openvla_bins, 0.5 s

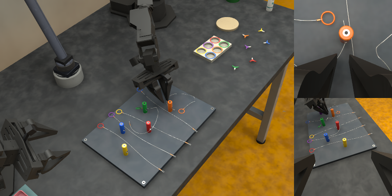R -203 105 785, 69 1 73, 57 61 -55, 66. L 53 1 1086, 27 83 48, -79 48 -38, 14. Camera 819, -7 -69 -72

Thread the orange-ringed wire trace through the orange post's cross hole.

128 128 128 128 128 128 255 132 133 138 133 165 168 43
